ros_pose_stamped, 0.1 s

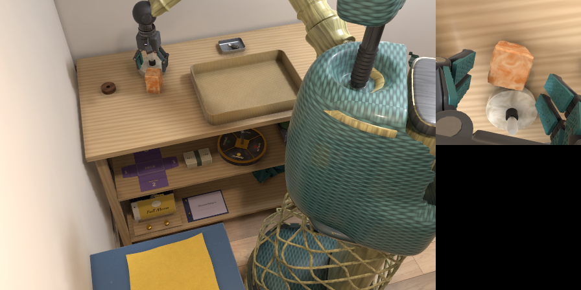R 782 -359 121, 0 0 -100, 100 9 0, 90. Base. Camera 167 898 1201, 18 -64 -75, -96 -26 0
pose: {position: {x: 0.7817, y: -0.3589, z: 0.1206}, orientation: {x: -0.675, y: -0.738, z: 0.000, w: 0.003}}
gripper: {position: 0.0901}
base: {forward: 0.0000, left: 0.0000, turn_left: 0.000}

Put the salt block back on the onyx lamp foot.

pose: {position: {x: 0.7801, y: -0.3543, z: 0.1201}, orientation: {x: -0.661, y: -0.750, z: 0.000, w: 0.003}}
